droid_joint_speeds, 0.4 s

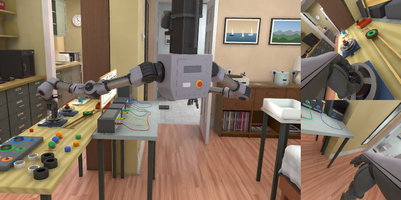R joints -20 61 132 32 -63 41, 417 -395 52, 0 0 -100, 100 0 0, 96, tips 15 -12 123, 26 105 124, 5 106 125, -16 106 122, -40 102 103. L joints 52 50 35 62 -79 -62, 529 685 65, 1 0 -100, -93 38 -1, 28, tips 19 -20 124, 22 -65 126, 5 -62 124, -12 -43 56, -28 -40 51. Torso joints 387. Base. Camera -1268 873 555, 87 -45 -22, -45 -89 2

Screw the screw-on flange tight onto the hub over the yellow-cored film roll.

[0.04, -0.06, 0.00, 0.00, -0.05, -0.06, 0.00, 0.000, 0.000, 0.000, 0.000, 0.000, 0.000, 0.000, 0.000, 0.000, 0.000, 0.000, 0.000, 0.000, 0.000, 0.000, 0.00, 0.02, 0.07, -0.01, -0.02, 0.08, 0.86, 0.001, 0.070, 0.030, 0.003, -0.043, 0.017, 0.000, -0.037, 0.019, 0.000, 0.000, 0.000, 0.000, 0.000, 0.000, 0.000, 0.000, 0.000, 0.000]
